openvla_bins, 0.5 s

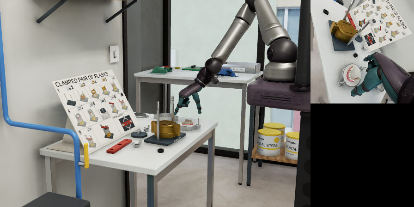R 145 39 1795, -4 95 31, -97 4 -24, 72, tips 15 -12 123, 15 105 124, 6 44 74, -10 40 66, -21 39 59. Camera 482, 0 -98 -20

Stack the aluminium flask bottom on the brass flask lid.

128 157 135 130 128 130 191 128 128 128 128 128 128 128 128 128 128 128 128 128 128 128
